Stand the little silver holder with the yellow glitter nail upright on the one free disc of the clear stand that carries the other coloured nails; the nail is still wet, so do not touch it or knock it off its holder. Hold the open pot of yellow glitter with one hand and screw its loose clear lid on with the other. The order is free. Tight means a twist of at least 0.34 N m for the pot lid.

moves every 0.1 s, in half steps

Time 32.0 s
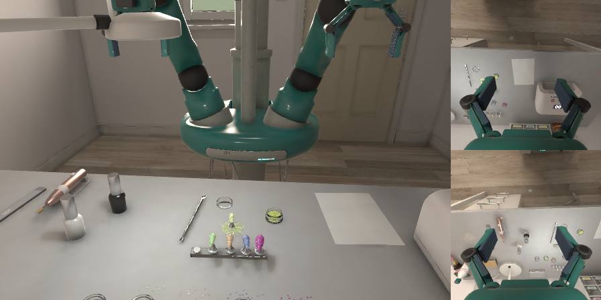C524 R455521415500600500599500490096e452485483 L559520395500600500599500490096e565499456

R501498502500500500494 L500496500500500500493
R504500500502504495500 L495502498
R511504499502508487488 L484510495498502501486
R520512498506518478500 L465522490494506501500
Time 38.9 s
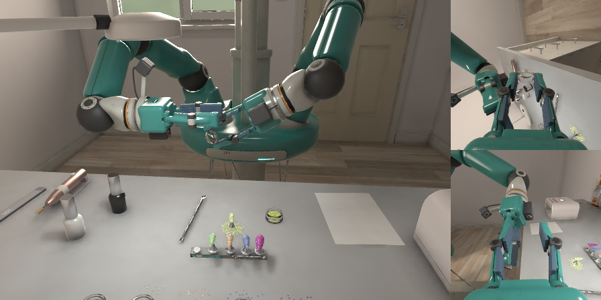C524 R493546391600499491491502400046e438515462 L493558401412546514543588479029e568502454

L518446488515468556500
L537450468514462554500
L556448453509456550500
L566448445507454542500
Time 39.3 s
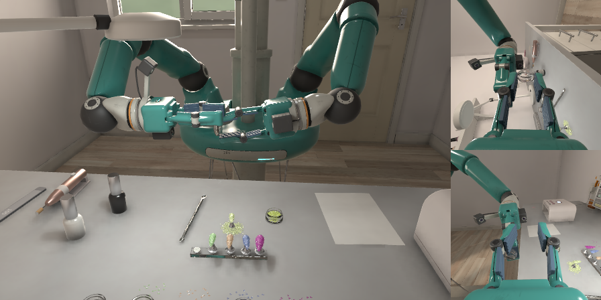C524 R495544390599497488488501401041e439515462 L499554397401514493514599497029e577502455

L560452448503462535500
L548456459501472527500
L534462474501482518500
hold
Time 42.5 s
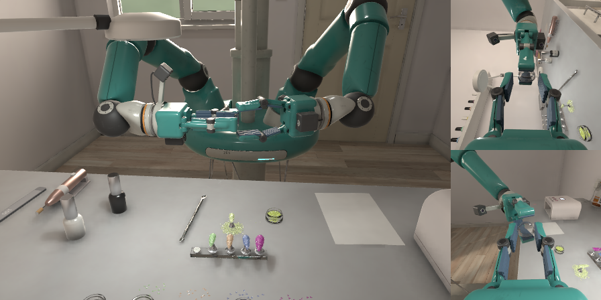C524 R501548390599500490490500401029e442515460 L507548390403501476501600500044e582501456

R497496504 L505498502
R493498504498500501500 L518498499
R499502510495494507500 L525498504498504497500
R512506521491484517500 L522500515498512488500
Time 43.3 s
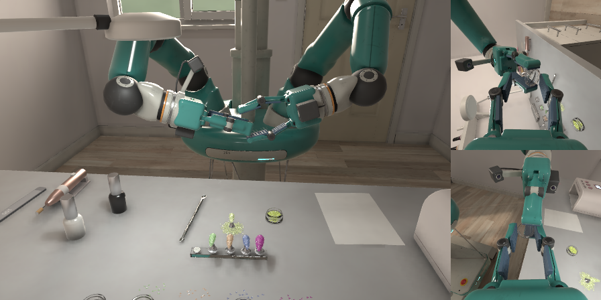C524 R508554399592536514520485403029e448512460 L510552397406533496533594490049e583498459

R526530527473464554500 L495520519482524439500
R517534518472466557500 L505520502478518439500
R508536510474468560500 L517516481473510439500
R497540499474472560500 L527512462469504440500
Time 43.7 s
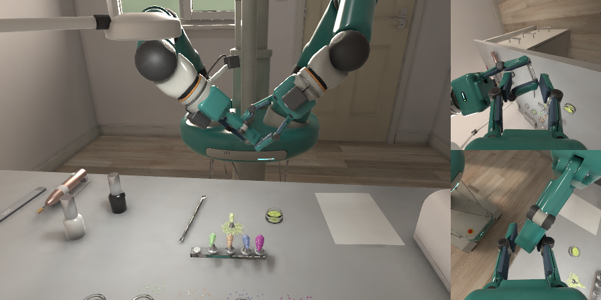C524 R510561401565573521550481415029e459509460 L512557397430571497569567471048e576493462

R489540488472472561500 L536512437464498440503
R482534476471474562500 L538516419462494441500
R473536472472476568500 L541518397457488444500
R499498503500500500500 L499498503501500502500
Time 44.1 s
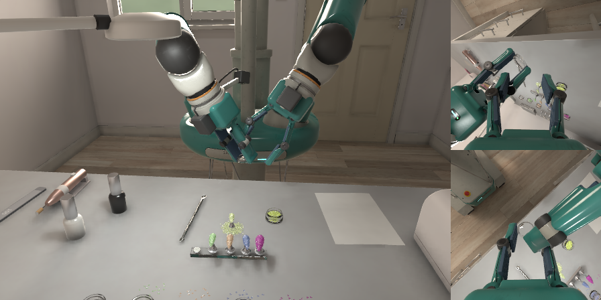C524 R507567393545588516568477430029e468516455 L514563389442579481578548461057e573492463

R515484510507508487500 L512484509506504490500
hold
R494482510507508484500 L491480505506504485510
L493482504
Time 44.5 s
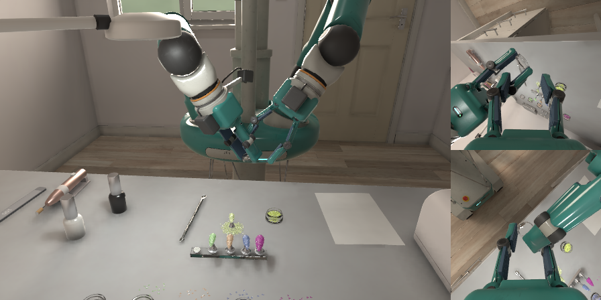C524 R509565394552584516562476426029e468515456 L514560389439578484576551459053e574492463

hold
L504494507503498485496
L501490511
L502486515
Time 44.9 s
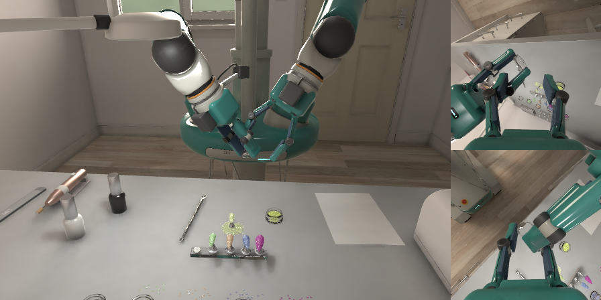C524 R509564395553583516563475426029e466514456 L515559390445582484579546460056e573491463

L506478524
L519474526
L532466528500504496500
R500502500499500503500 L538476511497502490500
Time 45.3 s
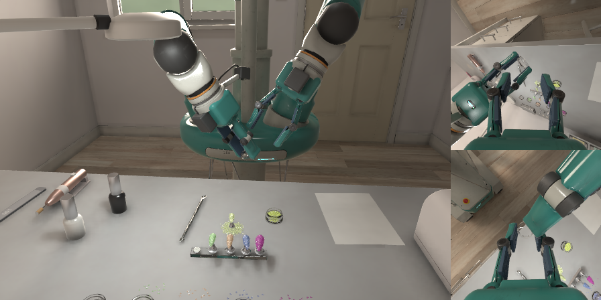C524 R508565395551584516563476426029e466514456 L519554395447583484580544460052e575488468

R497502499498498508500 L538488490495500482500
R492508498494496522500 L528504459490498469500
R487516493489494538500 L513520429482496460500
R481518486483494548500 L497528412476494456500
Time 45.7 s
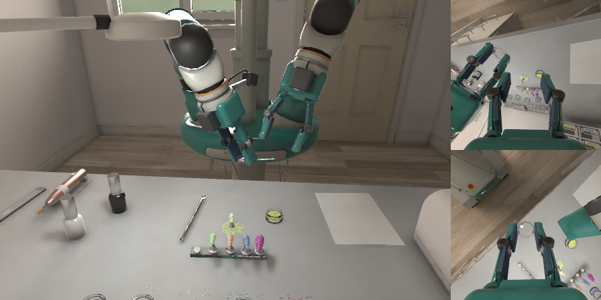C524 R506568393533594513569485429029e470514456 L524556384468591475589520458052e571490465

R478516480481494552500 L488528408473492460500
R481510483483494544500 L483520425476494470500
R488506486487496530500 L485514449481496478500
R493500492493498516500 L492506473487498489500
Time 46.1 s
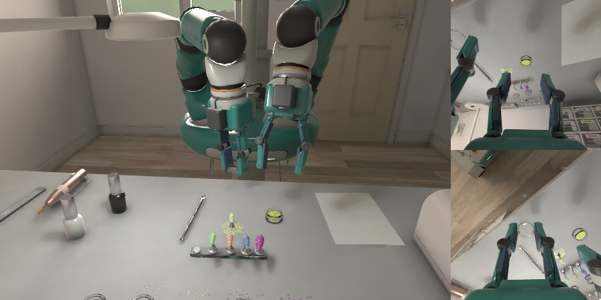C524 R503571390505600502574498433029e478514457 L522561369488591460592495461052e560498457

R496498497497498506500
hold
hold
R503502501 L498506497498500501496
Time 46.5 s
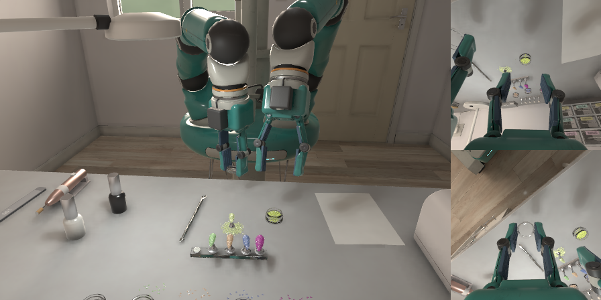C524 R502571389504600502575498433029e478514457 L521561369488590458592494461052e559498457

R503510501 L498520492499498503492
R502522499 L497538486498498505500
R501528497 L493548479498498508500
R503528498 L493552479498500508500
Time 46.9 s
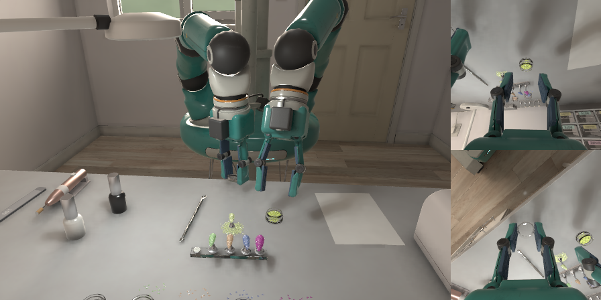C524 R503575389504600502575498433029e478515456 L520569366485589458592497462044e559502454

R502524499 L495546480497500506500
R501514502 L496534484498500505500
R501506502 L496524489
L498514492
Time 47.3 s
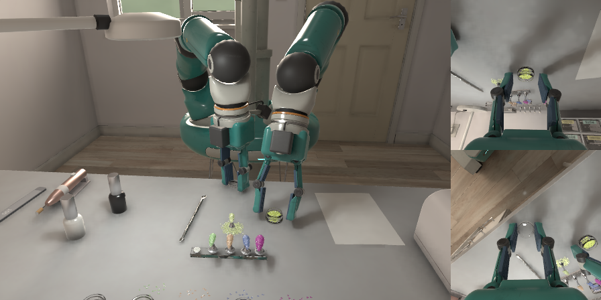C524 R503579389504600502574498433029e478516456 L519578362482588457592500462044e558507450

L498508497
hold
L500498500
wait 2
R501502502500500500513 L500496500500500500475
hold
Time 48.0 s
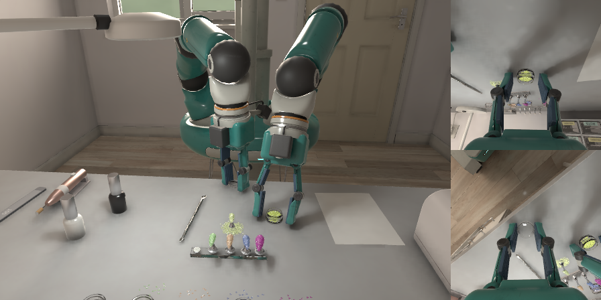C524 R503579389504600502574498433029e478516456 L519579361482588457592500462044e558509450

hold
hold
hold
hold
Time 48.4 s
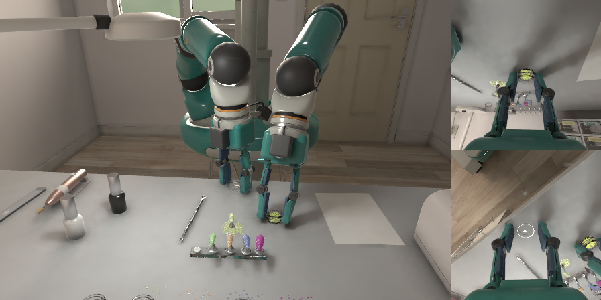C524 R503579389504600502575498433042e478516456 L519579361482588457592500462029e558509450

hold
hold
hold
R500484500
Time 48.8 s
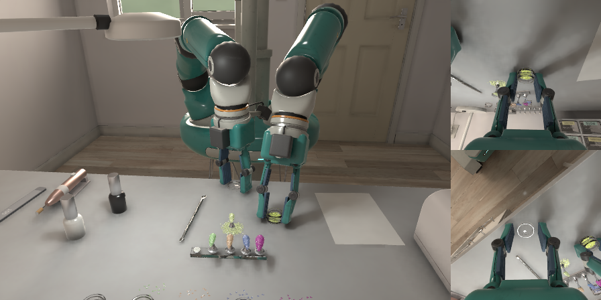C524 R503579389504600502575498433042e478516456 L519579361482588457592500462029e558509450

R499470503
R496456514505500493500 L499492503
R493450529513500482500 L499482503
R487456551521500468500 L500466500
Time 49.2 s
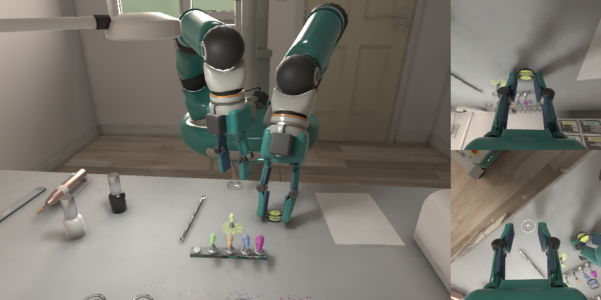C524 R502571391510599506574496433042e476513457 L519577361482588457592500462029e558508450

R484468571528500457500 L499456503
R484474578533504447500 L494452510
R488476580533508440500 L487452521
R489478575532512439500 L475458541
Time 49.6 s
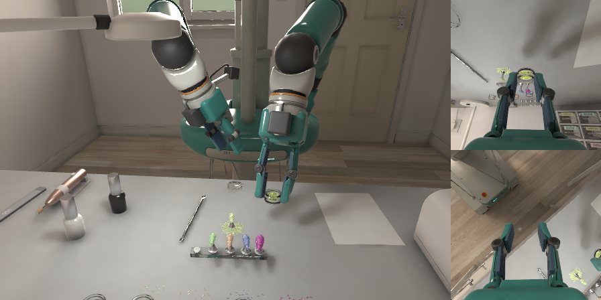C524 R500566405540589523570487430042e460505462 L518569362482588457593500462030e558504453

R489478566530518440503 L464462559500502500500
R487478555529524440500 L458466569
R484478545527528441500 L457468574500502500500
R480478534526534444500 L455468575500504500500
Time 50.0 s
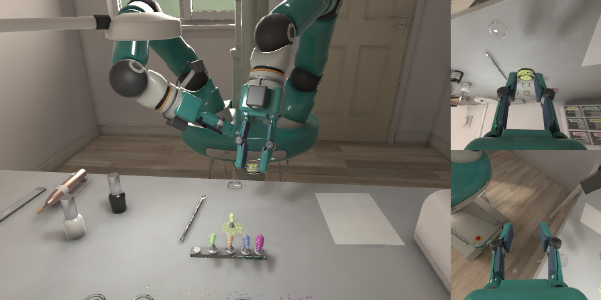C524 R497562419581551529546475415045e444502468 L509561377482588457592500461030e557493462

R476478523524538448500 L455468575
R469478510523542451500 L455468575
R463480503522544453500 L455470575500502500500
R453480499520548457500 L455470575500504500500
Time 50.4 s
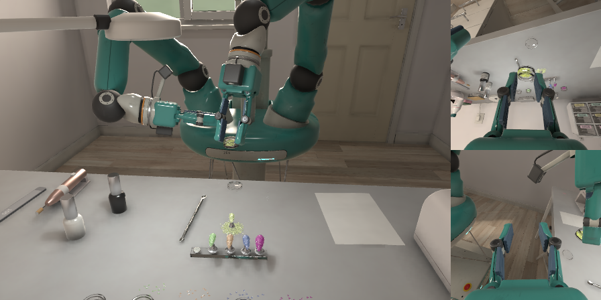C524 R490558422599514506509480402045e432503473 L499555393481588457591500459029e556485471

R447480495517552461500 L455470575
R442482494515554466500 L458470572503504501500
R441484492514550472500 L461472565
R451488495512538480500 L470478549
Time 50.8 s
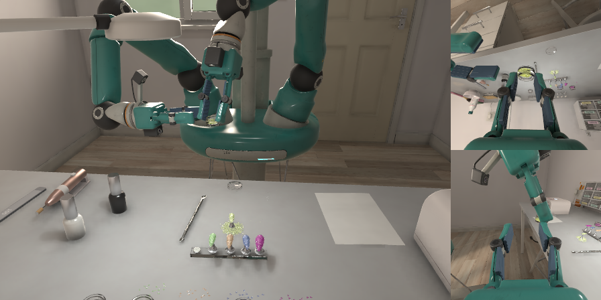C524 R478554420594490468467495406045e423502481 L490549408480588458590500457029e554480480

R467492498507526487500 L482486533
R483496498 L493492516
R496496500502504499500
L498498501
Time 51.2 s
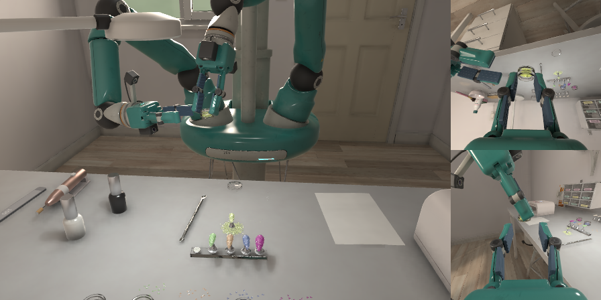C524 R473554420589486457456500410045e421501484 L488547413480588458590500457029e554479482

hold
hold
hold
R507498496
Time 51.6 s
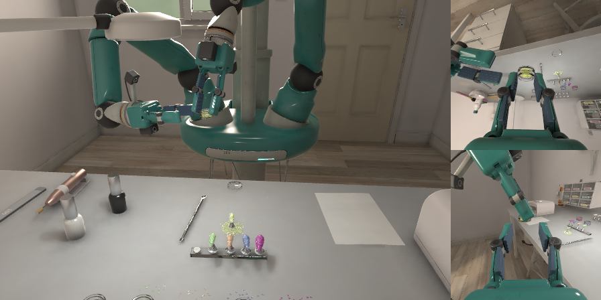C524 R473553420589486456456500410045e421501484 L487547413480588458590500457029e553479482

R516498491
R529498486
R536498482
R538498481
